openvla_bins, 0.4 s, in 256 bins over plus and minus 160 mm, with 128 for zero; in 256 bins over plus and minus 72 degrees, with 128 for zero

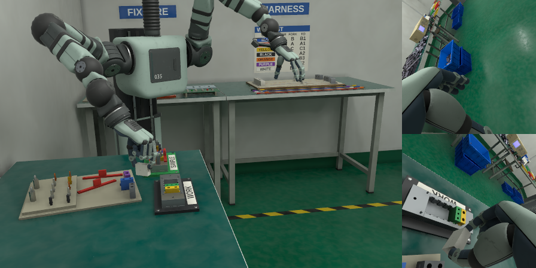R -146 74 925, 2 96 28, 93 8 -35, 19, tips 12 17 104, 12 60 105, 6 38 55, -8 35 50. L 315 -207 1351, 3 96 28, -66 -19 73, 81, tips 13 10 103, 18 -89 104, 3 -89 105, -11 -90 102. Base. Camera 416, -3 -96 -27

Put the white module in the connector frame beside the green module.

172 131 128 127 88 116 12 128 128 128 128 128 128 128 128 128 128 128 128 128 128 128 128 128 128 255 128 128 128 128 128 128 128 128 128 128 128 128 128 128 128
